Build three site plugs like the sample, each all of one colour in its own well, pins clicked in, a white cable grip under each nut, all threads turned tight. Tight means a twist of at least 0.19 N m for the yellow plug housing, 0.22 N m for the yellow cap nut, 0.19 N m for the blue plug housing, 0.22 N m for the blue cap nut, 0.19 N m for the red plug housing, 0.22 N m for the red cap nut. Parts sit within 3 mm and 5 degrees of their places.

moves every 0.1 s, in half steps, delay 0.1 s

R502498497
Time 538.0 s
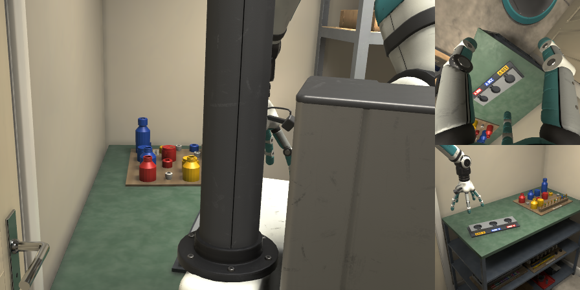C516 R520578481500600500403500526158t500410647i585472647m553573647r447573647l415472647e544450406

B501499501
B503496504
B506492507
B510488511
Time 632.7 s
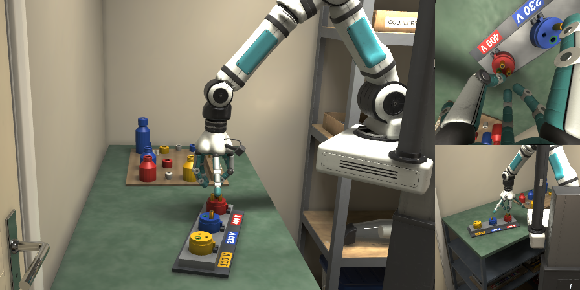C516 R501616567496600499401497517021t500481647i612463629m511515647r489515647l388463629e574482578

R496498626
R496498626501502498500
R496498626
R497498624
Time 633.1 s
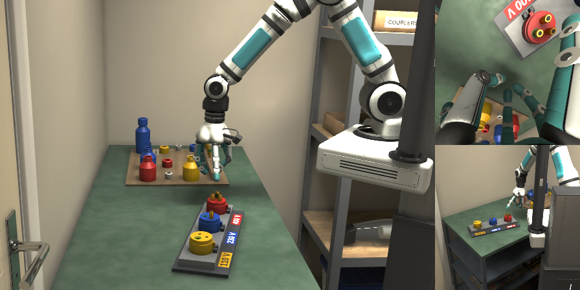C516 R500616594497600499402498517021t500481647i612463629m511515647r489515647l388463629e574481588

R497498624503500500500
R496498626
R496498626501502498500
R497498624
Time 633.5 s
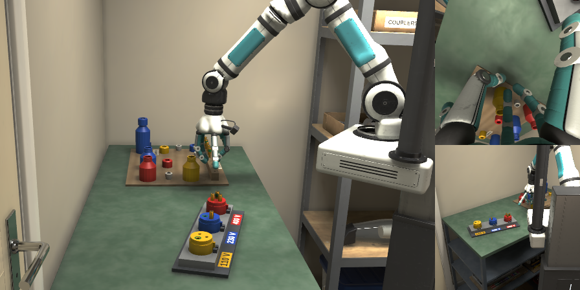C516 R499616621498600499402498517021t500481647i612463629m511515647r489515647l388463629e573483599

R496498623
R496498626503500500500
R496498626
R496498626503502500500
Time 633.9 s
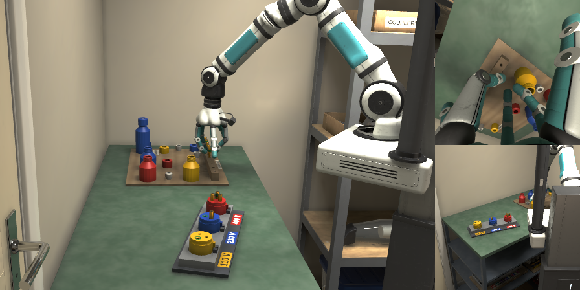C516 R498616647499600499402499518021t500481647i612463629m511515647r489515647l388463629e570488611

R497498624
R497500624501502498500
R497504619
R497508612
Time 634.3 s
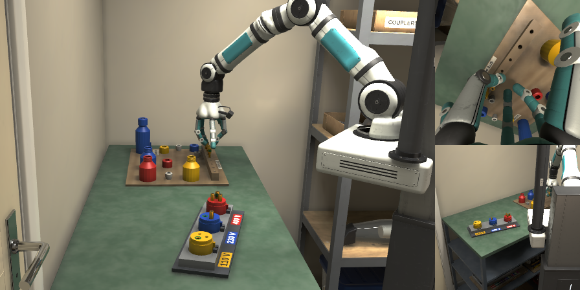C516 R498616674500600499402500519021t500481647i612463629m511515647r489515647l388463629e568496623

R499510593
R501514571
R500516543
R500514523
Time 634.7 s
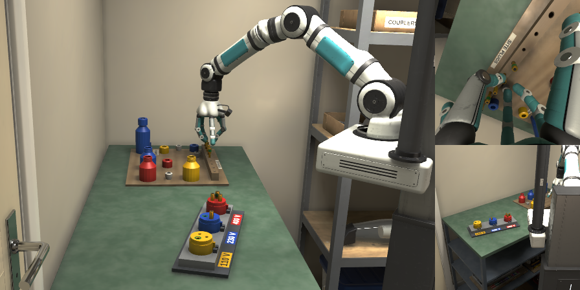C516 R497619692500600499402500519021t500481647i612463629m511515647r489515647l388463629e566506634

R501508508
hold
hold
hold
hold
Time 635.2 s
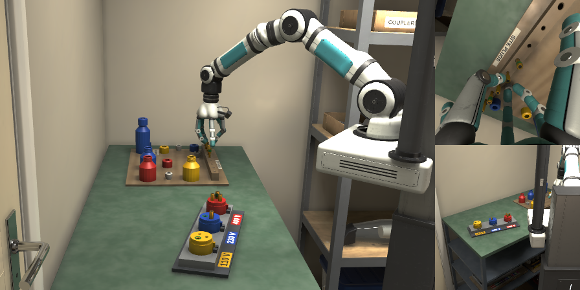C516 R497621694500600500402500519021t500481647i612463629m511515647r489515647l388463629e565509635

hold
hold
R501498498
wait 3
R504510498
R504522498t500502500m499499500r501498500
R501526498t500505500m497496500r503495500
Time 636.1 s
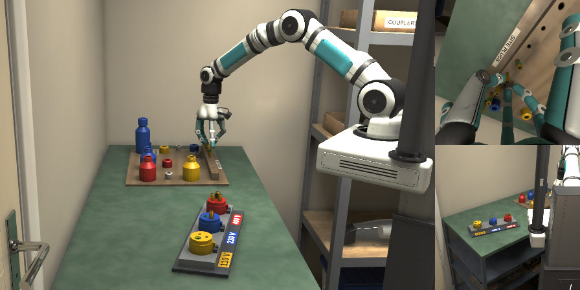C516 R497623694500600500402500519021t500481647i612463629m511515647r489515647l388463629e565509635

R500518500t500505500
R502508501t500505500m497496500r503495500
R503502500t500505500m497496500r504495499
Rt500505500m497496500r504495499
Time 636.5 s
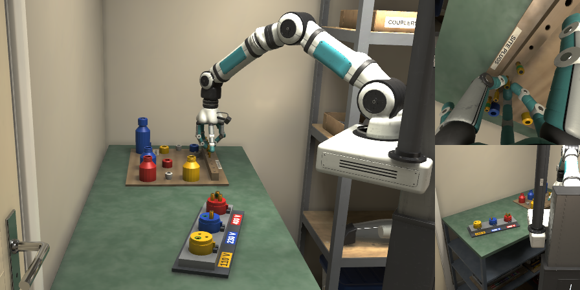C516 R497626694500600500402500519010t500487647i612463629m508511647r492511647l388463629e564511636

Rt500500499m496495499r501499499
Rt500509495i500500501m495494495r505493495l500500501
Rt500524483i496501503m487483485r513481485l502501502
Rt500530477i494502505m485480481r517478480l506502505
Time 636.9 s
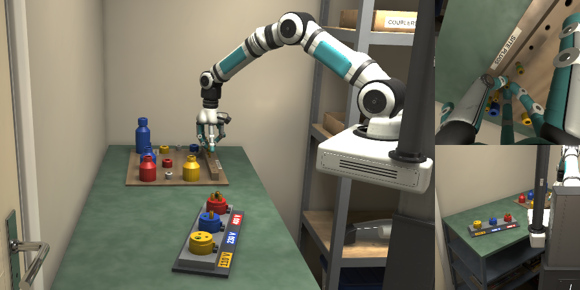C516 R497626694500600500402500519006t500488647i613463629m506508647r493509647l387463629e564511636

Rt500528478i492503507l506502505
R503494500i495502504r516478481l506502505
R503482500t500527480i497501502l506502505
R503464500i498500501l506502504
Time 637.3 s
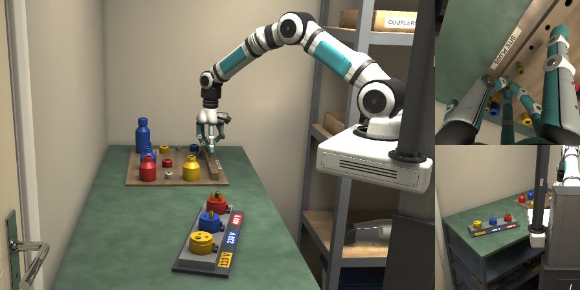C516 R497626694500600500402500519004t500490646i601467639m506508646r494509647l394466635e564511636

R502444497l506502504
R503426492i502499499l506502504
R504414465r515477480l507502504
R503412437l507502504
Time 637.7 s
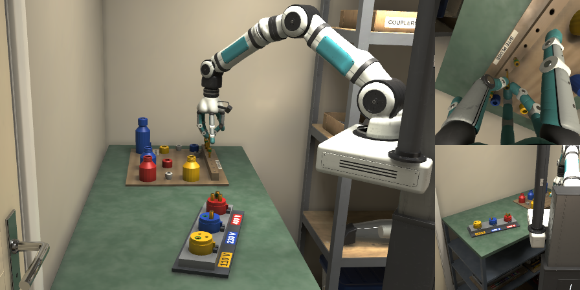C516 R497613692499600500402499519004t500490646i598468641m506508646r494509647l401468640e566506634

R507430406i501500499l507502504
R507452389t500530476m484478479r517475477l505502503
R507472379498502499500i499501501l505502503
R509484378i497501502
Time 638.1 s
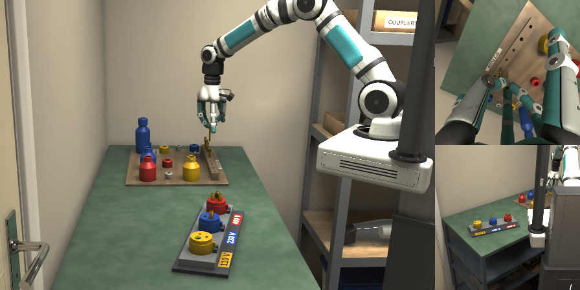C516 R498600672499600500402499520004t500490646i599468640m506508646r494509647l409470644e572492622

R510492376
R510496376i499500500l501500500
R508498375500502500500t500533472i499500500m482476476r518472474
R508498375t500535468i499500500m480474473r520470470
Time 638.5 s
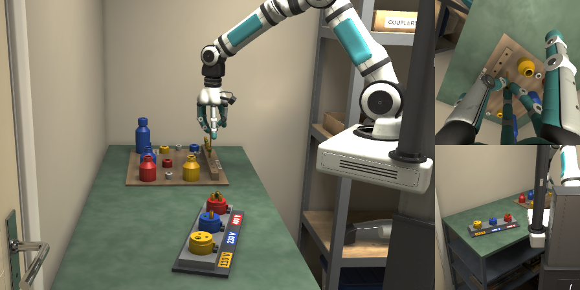C516 R499599645500600500402500521004t500490646i596469642m506508646r494509647l412471646e577483609

R510496376t500534470i496501502m482475475r519471472
R509496378i496502502
R509498378t500535469i496502502m481473473r520470470
R510498376497502500500i497501502l499500500
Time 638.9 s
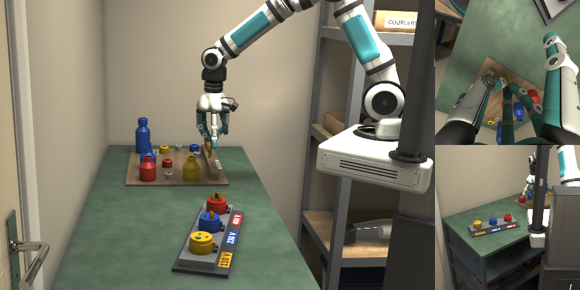C516 R499599619500600501402500521004t500490646i593470644m506508646r494509647l412471645e581478598

R510498376i497501501
R510496376
R509496378
R509496378
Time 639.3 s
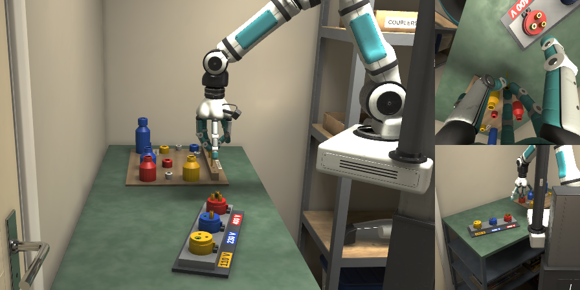C516 R501599592500600501403500522004t500490646i589471645m506508646r494509647l411471645e583476589

R510498376
R510498376
R510502376498502499500
R509506378
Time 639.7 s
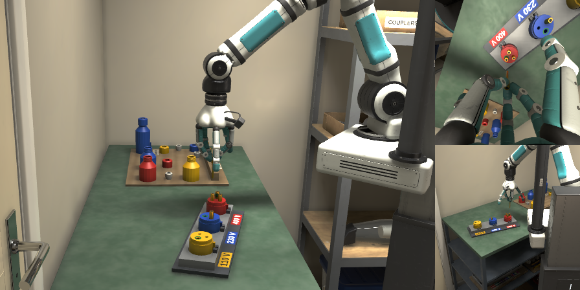C516 R502599565500600501403500522004t500490646i589471645m506508646r494509647l411471645e584476581

R508514385
R508524395
R505534418
R506540444499500502500
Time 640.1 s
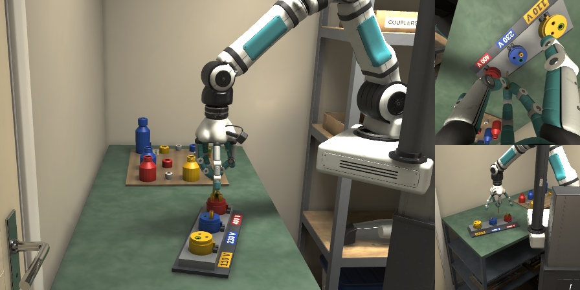C516 R502603541500600501403500523004t500490646i589471645m506508646r494509647l411471645e580479571

R505536471
R503524490t499531474i498500501m483477477r518472474l502500500
R503510500t499526480m485481482r515476479
R502502501t499526481i499500501m486481483r515476480l501500500
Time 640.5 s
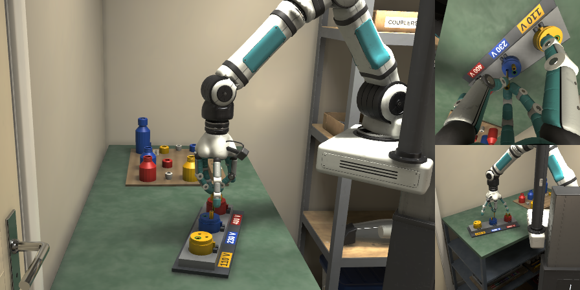C516 R503610535500600500403500523004t500490646i588471645m506508646r494509647l412471646e576483567

Rl499500500
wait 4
R503498502
hold
hold
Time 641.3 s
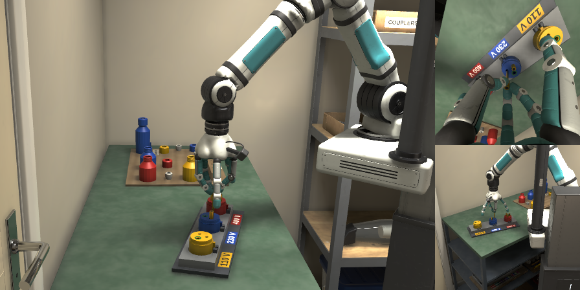C516 R503610536500600500403500523004t500490646i588471646m506508646r494509647l412471645e576483567

hold
R502502501504500501500
R503506500506500502500
R503514500
R503518500502500501500
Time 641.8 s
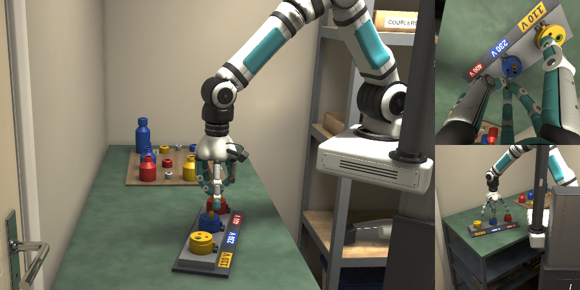C516 R503611536499600503403499523004t500490646i588471646m506508646r494509647l412471645e575483566

R502524501
R502528501
R502532501
R502532501t499527480i501500499r514476479
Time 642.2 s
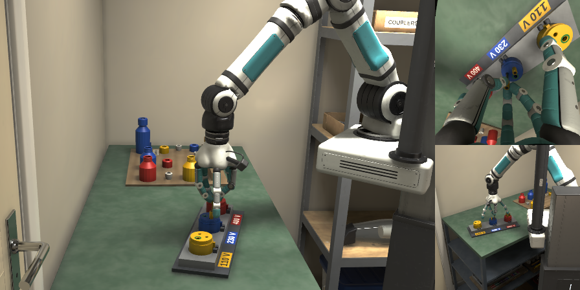C516 R503616535499600503403498523004t500490646i588471646m506508646r494509647l412471645e573485564

R503534502t499530476m484479480r516473476l499500500
R506536502t499533472m482477477r518471472
R503536502t500536467m481473472r521472471
R503530502
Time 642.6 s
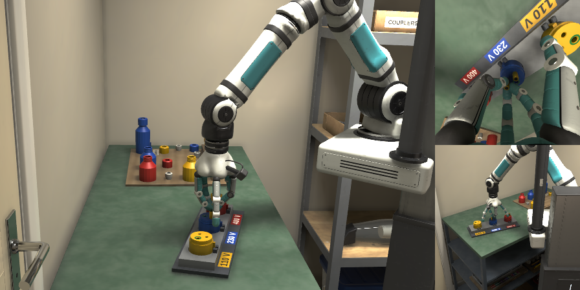C516 R503622535499600503403498523004t500490646i589471645m505508646r493508646l411471645e570488563

R503518502r521471471
hold
hold
R503508502t500520486m489485488r512484487
R503500502t500501500m500499500r500499500
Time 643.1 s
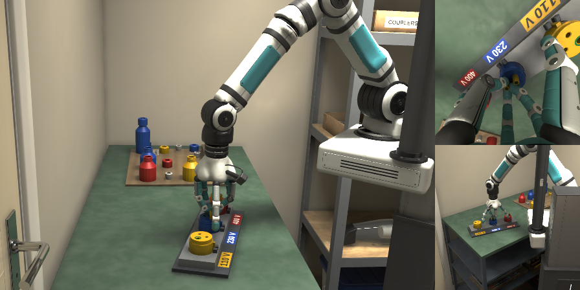C516 R502624535498600503403498523004t500490645i589471645m505507645r494509646l411471645e569489563

R503498502t500499500m500501500r499500500
hold
Rt500500499m500500499r500500499
Rt500500499m500500499r500500499
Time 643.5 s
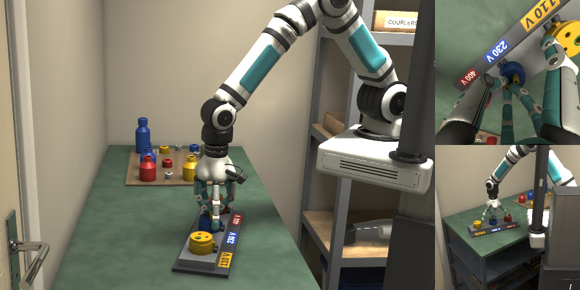C516 R502624536499600503403498523008t500488646i589471645m506509646r492510647l411471645e569489563

Rt500496499i502500499m503504499r498504499l498499499
Rt500494500i511496494m504505500r497505499l488496493
Ri516495491m504505501l484495490
Rt500498501i514495492m502503501r498502501l484495489
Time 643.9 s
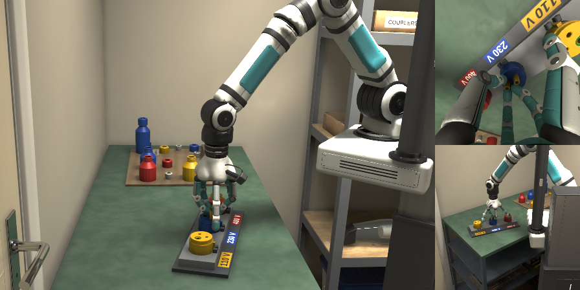C516 R503624536499600503403498523017t500483646i595469642m509513645r490514646l404469642e569489563

R502494501i512496491m501501501l488496491
R502482501i508497493l492497493
R501468508i504499496r501499500l495498495
R501456538i505498495
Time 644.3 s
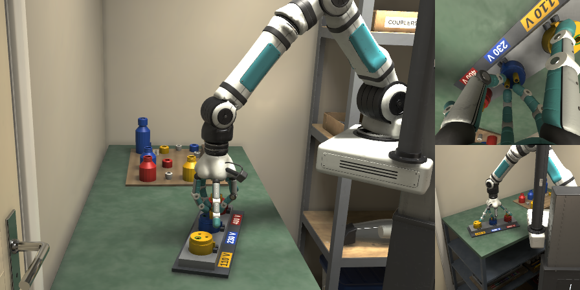C516 R503622536499600503403498523020t500482646i608465634m511515647r489515647l390464631e570488563

R499454573t500499500r500501500l498499498
R499462603r500501500l498499498
R497476619i502500498
R496488626498502499500i502500498l496499496
